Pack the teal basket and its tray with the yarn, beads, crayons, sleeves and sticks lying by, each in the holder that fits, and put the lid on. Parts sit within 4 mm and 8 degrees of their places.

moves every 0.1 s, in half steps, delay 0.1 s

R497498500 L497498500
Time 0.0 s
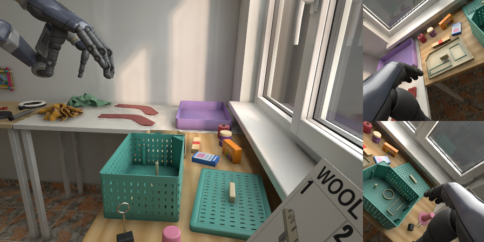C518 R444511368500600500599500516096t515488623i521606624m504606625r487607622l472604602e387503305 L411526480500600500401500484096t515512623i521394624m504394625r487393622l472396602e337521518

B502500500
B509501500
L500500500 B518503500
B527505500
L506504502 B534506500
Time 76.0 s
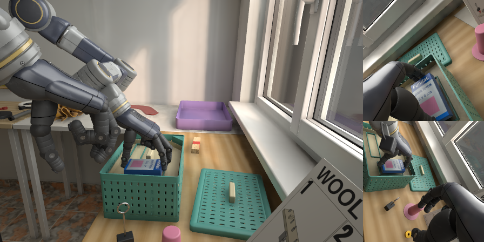C518 R462535319500600500575500567038t515520624i524573626m507573625r490540566l478539560e386521265 L476567375503600501400503505086t515505625i523404626m506404626r490457556l478458551e442523455

hold
L497500503500500497500
L495506503
L493508502498502499500
L496506502
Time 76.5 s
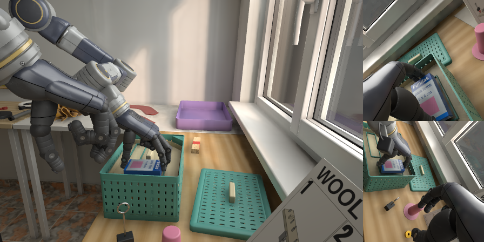C518 R462535319500600500575500567038t515520624i524573626m507573625r490540566l478539560e386521266 L476569375504600500400504506086t515506625i523404626m506404626r490457556l478458551e441523455

L499504502
L500506503
L502506504
L502504507
L501502506
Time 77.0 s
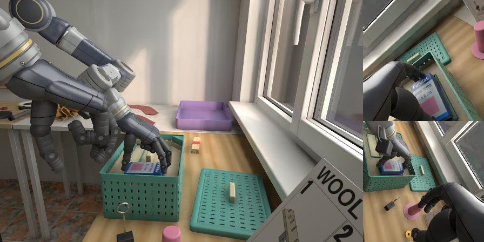C518 R462536319500600500575500567038t515520624i524573626m507573625r490540566l478539560e386521265 L476570376504600500400504506086t515505625i523404626m506404626r490457556l478458551e441524456

L498502499
L498504499
L499504502
L497506503
L496508502
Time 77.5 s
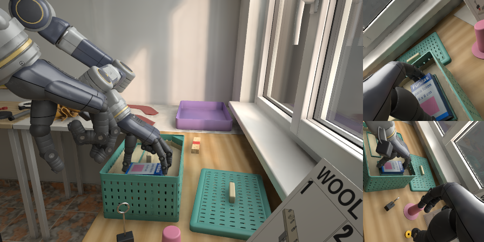C518 R462535319500600500575500567038t515520624i524573626m507573625r490540566l478539560e386521265 L476571376504600500400504506086t515506625i523404626m506404626r490457556l478458551e440524456

L496508502
hold
L499498502500500500500
L499500502
hold
L497500503
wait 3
L499492504
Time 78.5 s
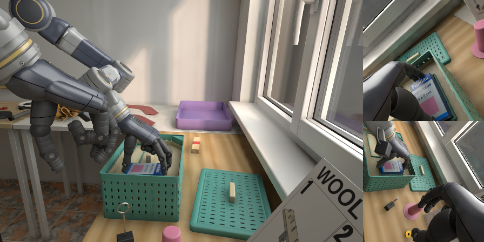C518 R462536319500600500575500567038t515520624i524573626m507573625r490540566l478539560e386521265 L476571376504600500400504506086t515506625i523404626m506404626r490457556l478458551e440524456

L499484504
L499486502
hold
hold
hold
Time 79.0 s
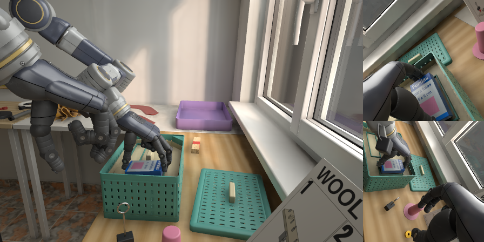C518 R462535319500600500575500567038t515520624i524573626m507573625r490540566l478539560e386521265 L476569376504600500400504506086t515506625i523404626m506404626r490457556l479460552e441524456

Li500506501m500505500l501501502
hold
hold
Ll501501501
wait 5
L497498500499500504500
L496498499498500509500
L497500497498500509500
L500504500
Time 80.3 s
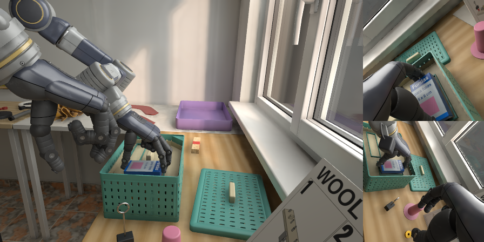C518 R462535319500600500575500567038t515520624i524573626m507573625r490540566l478539560e386521265 L476569375499600499400499506086t515506625i523404626m506404626r490457556l479460552e441524456

L502506504
L501504508
L499502504
L498502499
L500504500
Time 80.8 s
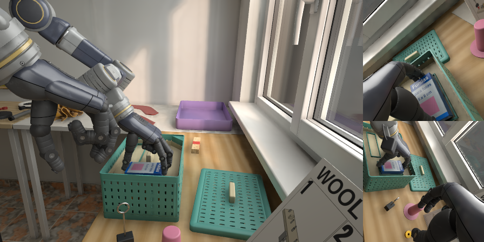C518 R462535319500600500575500567038t515520624i524573626m507573625r490540566l478539560e386521266 L476571376499600499400499506086t515506625i523404626m506404626r490457556l479460552e440524456

L500504503
L499504504
L496504502
L496504499
hold
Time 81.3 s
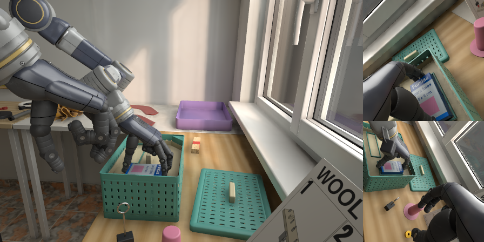C518 R462535319500600500575500567038t515520624i524573626m507573625r490540566l478539560e386521265 L476572376499600499400499506086t515506625i523404626m506404626r490457556l479460552e440525456

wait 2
Lt500495501i500503500m500503500l500501501
Lt501500500i500501500m500501500l500500501
Lt500501500i500498500m500498500l500499500
Lt500502499i500497500m500497500l500499500
L499498502
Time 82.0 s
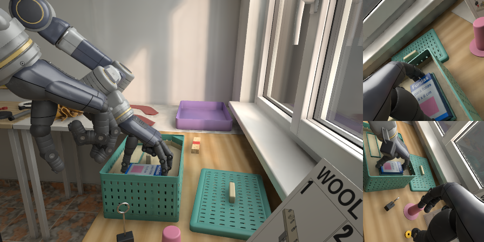C518 R462536319500600500575500567038t515520624i524573626m507573625r490540566l478539560e386521266 L476572376499600499400499506091t515508624i523402626m506402626r489457556l478460553e440525456

L499498502
Lt500500501i500498500m500498500r500501501
Li500497500m500496500r500502504l501500502
Lt500501500i500497500l500500503
Lr500501506l500500503
Ll500500503
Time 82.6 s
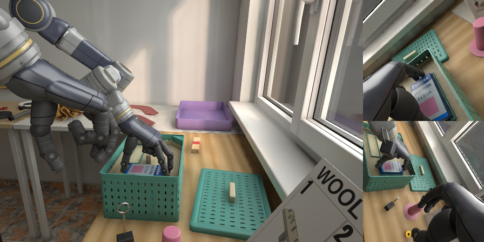C518 R462535319500600500575500567038t515520624i524573626m507573625r490540566l478539560e386521265 L476572376499600499400499506096t514509624i523398626m506397626r490459560l478460555e440525456

Lr500500504
Ll501500502
Lt501500500i500498499r500500502
Lr500500502
Ll500501501
L497496503r500501501
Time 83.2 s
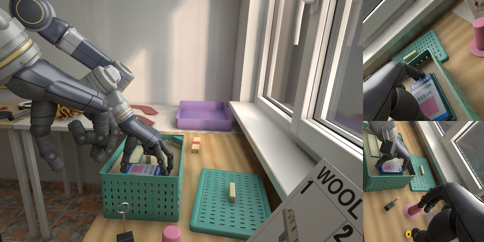C518 R462535319500600500575500567038t515520624i524573626m507573625r490540566l478539560e386521265 L476572376499600499400499506095t515509624i523401626m506397626r490459565l478460559e440525456

L497490503
L499478502l501500501
L499462502e515484497
L501448508e517478504
L506442521e511478515
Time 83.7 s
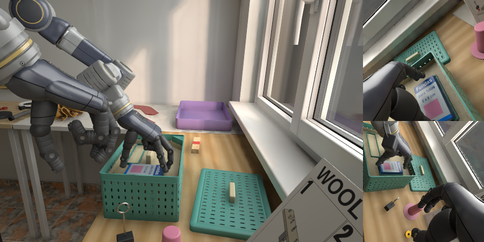C518 R462536319500600500575500567038t515520624i524573626m507573625r490540566l478539560e386521265 L476566376499600499400499506095t515509624i523401626m506397626r490460566l479461560e442522457

L510452529e505480522
L512470533
L508486528
L503494515
hold
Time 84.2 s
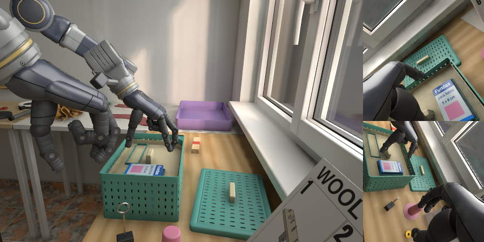C518 R462535320500600500575500567038t515520624i524573626m507573625r490540566l478539560e386521266 L479557383499600499400499506095t515509624i523401626m506397626r490460566l479461560e442519462

hold
hold
L506486515t500489501i501503499m500508500
L512472536t500486501i501507499m500511500
L523478566t500487500m500511500
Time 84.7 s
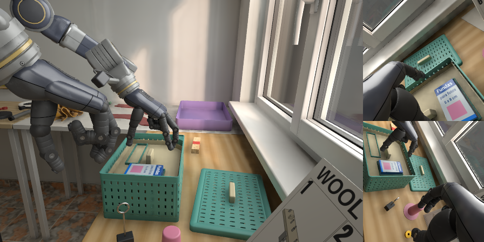C518 R462536319500600500575500567038t515520624i524573626m507573625r490540566l478539560e386521266 L481554386499600499400499506081t515500625i524405626m506404626r490460566l479461560e441518465

L532494589500502500500t500491499i500508499m500511499e458484572
L538506602t499500500i499500500m500501500e446484577
L538514604500502500500t500494500i500504500m500504500r500500499l500500499e440488570
L539518603500502500500t500496500i500504500m500503500r500499500l500501500e439490558
L539522600501502498500t500496500i500504500m500505500e444490549
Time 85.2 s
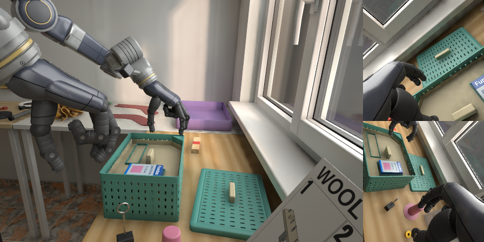C518 R462535320500600500575500567038t515520624i524573626m507573625r490540566l478539560e386521266 L491556412499600499400499508062t515490625i524413625m506413625r490460566l479461559e426515483

L539524600501502498500t500499500i500505500m500504500r500500501e447488542
L538524602500502500500t500497500i500502500m500502500r501500500e453488534
L538524602500502500500t500499500i500502500e463486529
L538526602501502498500t500497500i500501500m500502500r500500499l500499499e471486523
L539528600501502498500t500501500m500501500r499500500l500499500e478486518
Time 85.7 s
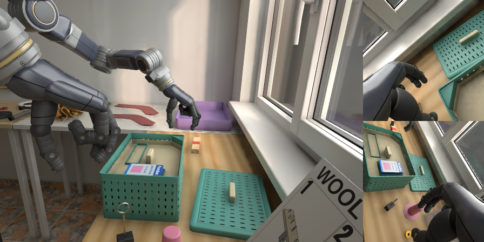C518 R462535320500600500575500567038t515520624i524573626m507573625r490540566l478539560e386521265 L502563440499600500401499510056t515488624i524416625m506417625r491460566l478461560e415511492

L538528599500502500500e487486513
L536532597500502500500m500499500e494490508
L536534595501502498500e502496501
L533542585501502498500e508502496
L528546570e513508490
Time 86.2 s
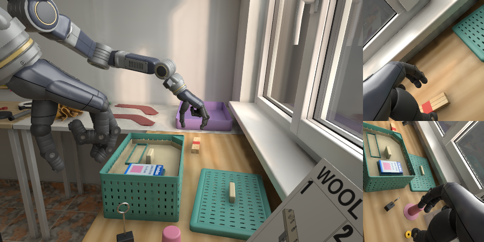C518 R462535320500600500575500567038t515520624i524573626m507573625r490540566l478539560e386521266 L512573466499600500401499512057t515489624i524417625m506417625r490460566l478461560e414509494

L514544543e510514488
L504536517e506514489
L499520502
hold
L497498500
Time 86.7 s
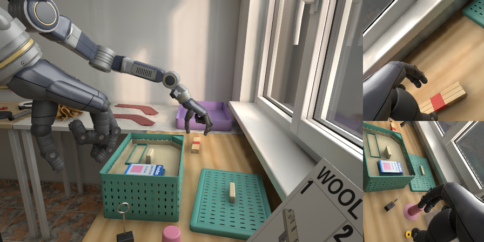C518 R462535320500600500575500567038t515520624i524573626m507573625r490540566l478539560e386521265 L515581471499600500401499512057t515489624i524417625m506417625r490460566l478461560e415511492

hold
L497502500t500496500i500504500m500504500
L498516499t500495500i500505500m500505500
L498530499i500505500m500505500
L498540499t500496500i500505500m500505500
L497542500t500496500i500505500m500505500
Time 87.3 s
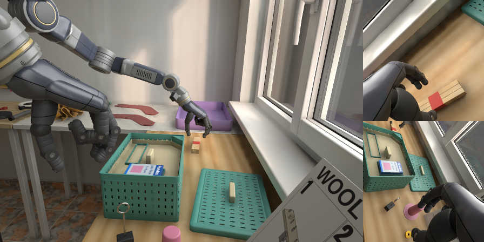C518 R462535320500600500575500567038t515520624i524573626m507573625r490540566l478539560e386521265 L515585471499600500401499512047t515484624i524422626m506422625r490460566l478461560e415514490

L498536499t500496500i500505500m500505500
L498528499t500496500i500505500m500505500
L497514500t500496500i500505500m500505500
Lt500496500i500506500m500505500
Lt500496500i500506500m500505500
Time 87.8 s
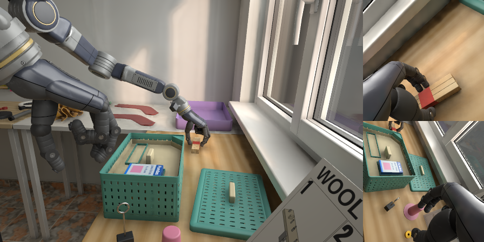C518 R462535320500600500575500567038t515520624i524573626m507573625r490540566l478539560e386521265 L515593471499600500401499512034t515479625i524430626m506430625r490460566l478461560e416517488

Lt500495500i500506500m500505500
Lt500495500i500506500m500505500
Lt500498499i500502499m500501499
Lt500493498i499503498m500502498r500500499l501500499
L498498499t501487497i499505498m500504498r500500497l501500497
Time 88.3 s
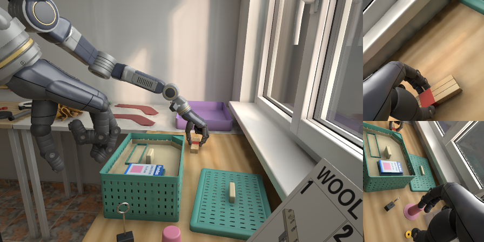C518 R462535320500600500575500567038t515520624i524573626m507573625r490540566l478539560e386521265 L515593471499600500401499512027t515477625i524435626m506434625r490460566l478461560e416517488

L498492499t501485496i499506498m500506498
L498482499t501486497r500500497l501500497
L499470502t501487497i499507498r500500497l501500498e500484510
L498464499l501500498e500480513
L498474499r500500497l500500498
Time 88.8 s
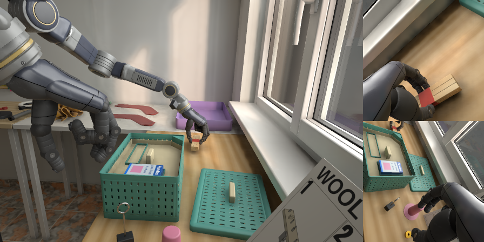C518 R462535320500600500575500567038t515520624i524573626m507573625r490540566l478539560e386521266 L515589471499600500401499512025t515475624i524435625m506434625r490460562l479460556e415515490

hold
Lr500499497l500500498
hold
Lr500499498l500499498
hold
hold
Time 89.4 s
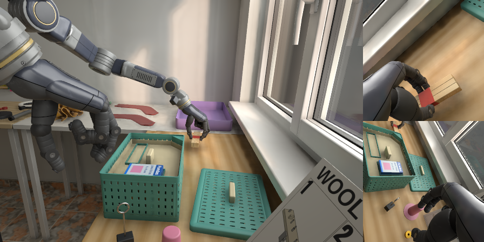C518 R462535320500600500575500567038t515520624i524573626m507573625r490540566l478539560e386521265 L515587471499600500401499512025t515475624i524435625m506434625r490459557l478459552e415514490

Lr500499499l500499499
L497498497
hold
Lr500499499
hold
L498486499
L498466499
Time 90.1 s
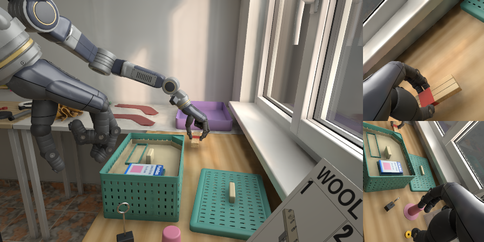C518 R462535320500600500575500567038t515520624i524573626m507573625r490540566l478539560e386521265 L515586471499600500401499512025t515475624i524435625m506434625r490457556l478459551e415514490

L492442491
L483422480500498503500e491464524
L471414466501498506500e492458525
L461420450501498506500
L451432436501498506500
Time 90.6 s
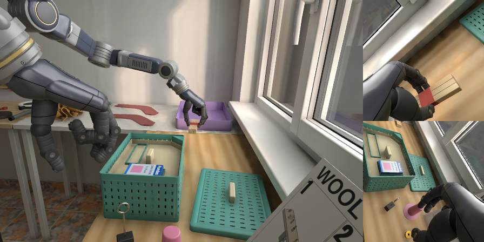C518 R462535320500600500575500567038t515520624i524573626m507573625r490540566l478539560e386521266 L509567464497600501401497511025t515475624i524435625m506434625r490457556l478459551e412506496

L447444430501498506500
L443456424499498504500e498488506
L440466419501498506500e506490502
L438474418501496506500e513496497
L438480418501496506500
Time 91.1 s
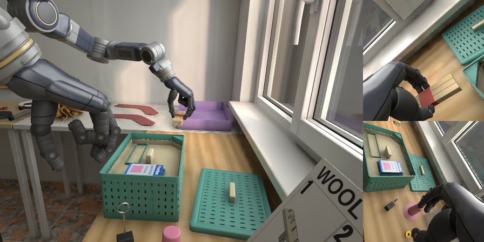C518 R462535320500600500575500567038t515520624i524573626m507573625r490540566l478539560e386521265 L494555443493600501401493508025t515475624i524435625m506434625r490457556l478459551e412503497

L437484416499498507500
L437486416499498507500
L437490416501498506500e539512478
L437496416501498506500e547512471
L437508419501498506500e548518464
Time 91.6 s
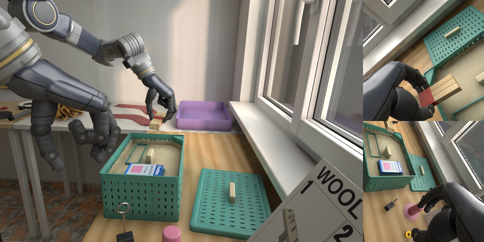C518 R462535320500600500575500567038t515520624i524573626m507573625r490540566l478539560e386521265 L475553418487599501401487505025t515475624i524435625m506434625r490457556l478459551e421506492

L440522422499498504500e544528459
L452538439499498504500e529532462
L471550466e509530474
L487550487e495522488
L495542496e491516495
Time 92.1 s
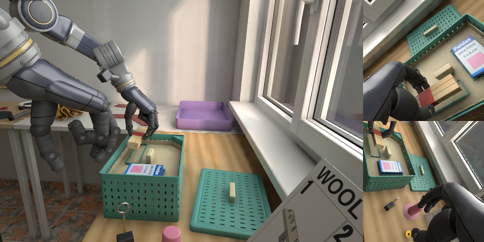C518 R462536319500600500575500567038t515520624i524573626m507573625r490540566l478539560e386521265 L466563407485599501401485504025t515475624i524435625m506434625r490457556l478459551e426514484

L499528502e494508498
L499512502
hold
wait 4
L497498503
hold
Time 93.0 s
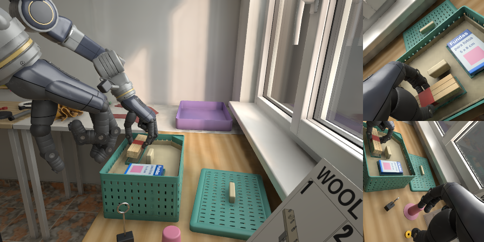C518 R462535320500600500575500567038t515520624i524573626m507573625r490540566l478539560e386521265 L466567407485599501401485504025t515475624i524435625m506434625r490457556l478459551e425515484

hold
L499500502
hold
L497502500
L497506497
L497508497
L497506500
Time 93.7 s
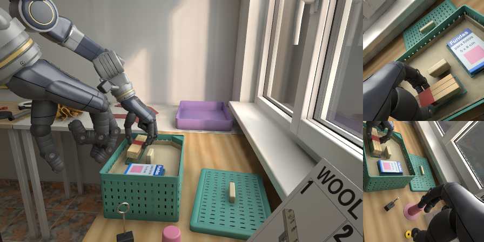C518 R462535320500600500575500567038t515520624i524573626m507573625r490540566l478539560e386521265 L466568407485599501401485504025t515475624i524435625m506434625r490457556l478459551e425515484

L497506500
L499506502
L500506503
L501504506
L500502503
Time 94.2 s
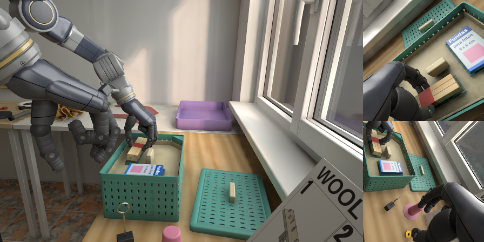C518 R462535320500600500575500567038t515520624i524573626m507573625r490540566l478539560e386521265 L467570407485599501401485504025t515475624i524435625m506434625r490457556l478459551e424516484

L498502499
L498502496
L499504502
L499504504
L497506500
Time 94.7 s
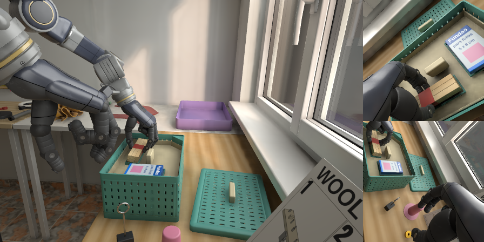C518 R462535320500600500575500567038t515520624i524573626m507573625r490540566l478539560e386521265 L467571407485599501401485504025t515475624i524435625m506434625r490457556l478459551e424516484

L496506499
hold
hold
L497500500t501493499i500504499m500503499
Lt500499500i500501500m500501500
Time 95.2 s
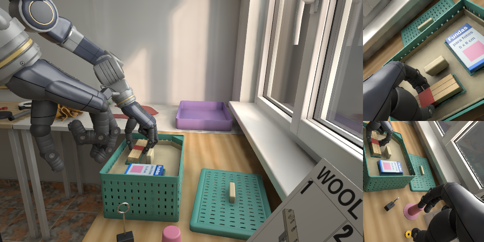C518 R462535320500600500575500567038t515520624i524573626m507573625r490540566l478539560e386521265 L467571407485599501401485504026t516476624i524435625m506434625r490457556l478459551e424517484

Lt500501500i500499500m500499500
L497498500t500502500i500497500m500497500
Lt500503500i500496500m500495500
Lt500503500i500496500
L500494500i500496500m500496500r500501501l500501501
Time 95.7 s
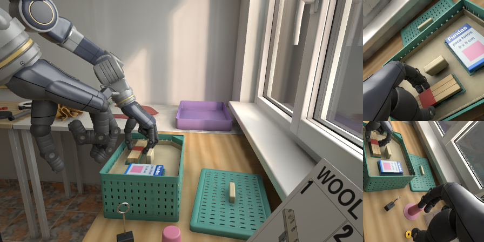C518 R462535320500600500575500567038t515520624i524573626m507573625r490540566l478539560e386521265 L466571407485599501401485504034t515479624i524431625m506430625r490457556l478459551e424517484

L499486502t500501500i500497500r500503503l501502503
L497470500m500498500r500502506l501502505
L503454500i500499500
L523448491500500497500i500499500r500500503e532480490
L548452483501502496500r500500502l500500502e547476481
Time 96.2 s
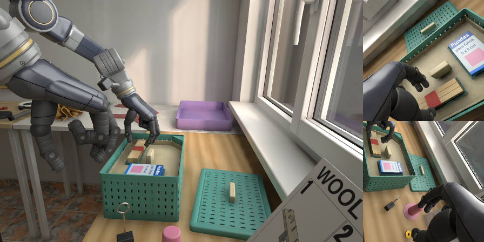C518 R462535320500600500575500567038t515520624i524573626m507573625r490540566l478539560e386521265 L470561406486599501401486504038t515480624i524427625m506427625r490460562l479461556e427514483

L574468473501504496500r500500502e554478469
L593484466499504494500r500500502l500500502e554482459
L602494462499506494500m500499501r500500502e553484455
L602498462498506493500r500500502l500500502e550486453
L602502462498506493500e545486452
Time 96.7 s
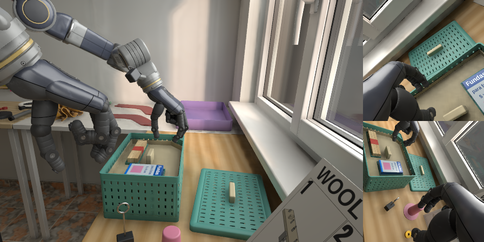C518 R462536320500600500575500567038t515520624i524573626m507573625r490540566l478539560e386521266 L494558397490599501401489509039t515480624i524427625m506426626r490460565l478461559e442509472

L602504465499506492500r500500501l501500501e543486448
L602510465499506492500e539488444
L600516464498506490500e535492438
L599526465498506490500e531496435
L594538469499506492500e528498429
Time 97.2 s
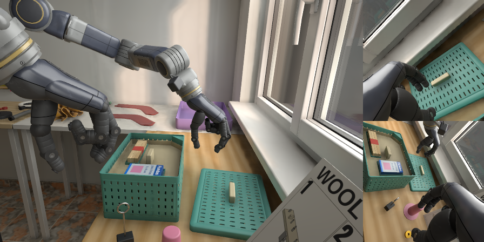C518 R462536319500600500575500567038t515520624i524573626m507573625r490540566l478539560e386521266 L522562387496600501401496515039t515480624i524427625m506426626r490460566l479461560e453505456

L574554476499506492500
L552564484
L526560493499502494500
L507544501
L499524504
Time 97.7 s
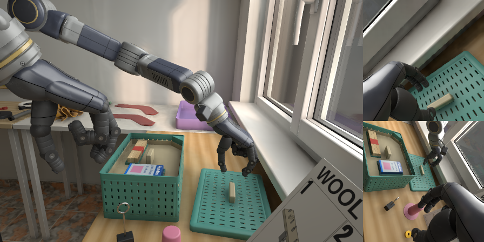C518 R462536319500600500575500567038t515520624i524573626m507573625r490540566l478539560e386521265 L534576382499600500402499518039t515480624i524427625m506426626r490460566l479461560e455509443

L497508503
L497502503
hold
hold
hold
L497514503t500497500i500501500m500502499
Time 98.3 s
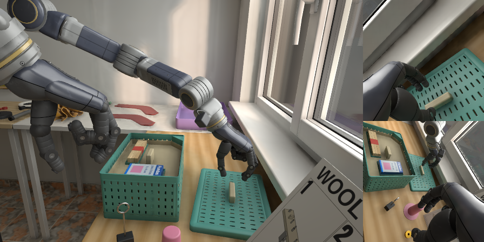C518 R462536319500600500575500567038t515520624i524573626m507573625r490540566l478539560e386521266 L534577382500600500402500518039t515480624i524427625m506426626r490460566l479461560e454510443

L497532503t500493499i500503500m500504499r500500499l500500499
L497542500t500498500i500501500m500502500r499500500l499500500
L499542502t500494499i500503500m500503500r500500499l500500499
L497538503t500501500i500501500m500500501r500500501l500500501
L497528503e499504486
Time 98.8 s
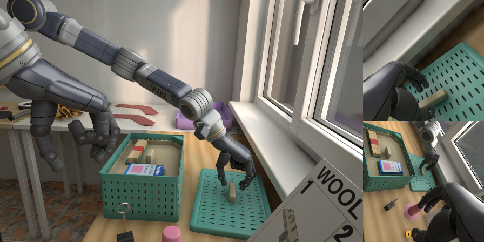C518 R462536319500600500575500567038t515520624i524573626m507573625r490540566l478539560e386521266 L534587382500600500402500518030t515475624i524430625m506430625r490460565l478461559e453514439

L496514502m500499500
hold
hold
Lt500496500i500505500m500505500
hold
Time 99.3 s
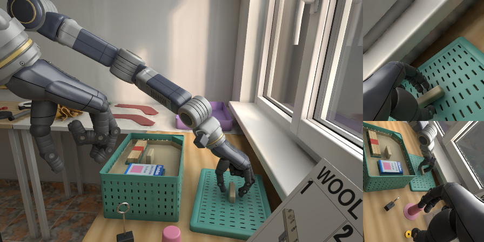C518 R462535319500600500575500567038t515520624i524573626m507573625r490540566l478539560e386521266 L534589383500600500402500518030t515476624i524431625m506430625r490460566l479461560e453514439

Li500505500m500505500
Lt500497500i500505500m500505500
Lt500497500i500505500m500505500
Lt500497500i500505500m500505500
Lt500497500i500505500m500505500
